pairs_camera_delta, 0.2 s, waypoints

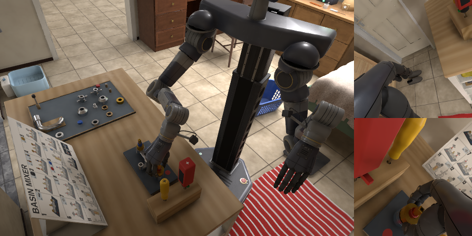R -69 201 914, -4 72 69, -64 51 -57, 32, tips 15 23 124, 24 69 125, 6 70 126, -10 42 57, -22 41 51. L 364 190 799, -4 72 69, 62 -52 58, 96, tips 15 12 123, 21 -106 124, 4 -106 125, -13 -107 122, -28 -104 102. Base. Camera 1693, 4 -72 -70

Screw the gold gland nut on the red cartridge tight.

R: position x=+0 y=+0 z=+1 rotation rx=-0.1 ry=+8.0 rz=+8.0 grip=-15 thumb thumb_x=+3 thumb_y=+20 thumb_z=-5 index index_x=-1 index_y=-9 index_z=-3 middle middle_x=-1 middle_y=-12 middle_z=-4 ring ring_x=-1 ring_y=+1 ring_z=-1 little little_x=+0 little_y=+1 little_z=+0 | L: position x=+0 y=+0 z=+0 rotation rx=-0.1 ry=+0.0 rz=+0.0 | base forward=+0 left=+0 turn_left=+0.0
